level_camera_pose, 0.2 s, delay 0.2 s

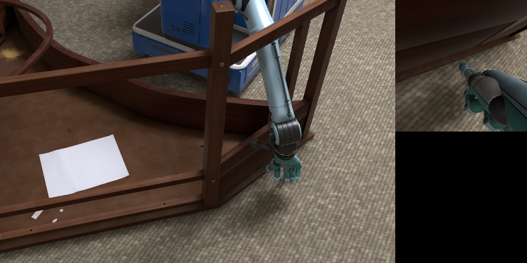R 296 1225 896, -6 81 -58, 32 57 76, 0, tips 66 124 88, 24 50 75, 6 182 122, -12 45 70, -28 44 65. Camera 1287, 2 72 69, 100 -2 0
R574806474494581442532557576000t500500500i500500500m500500500r500500500l500500500

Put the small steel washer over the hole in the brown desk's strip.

R575807474496581442532556576000m499501500l500499501
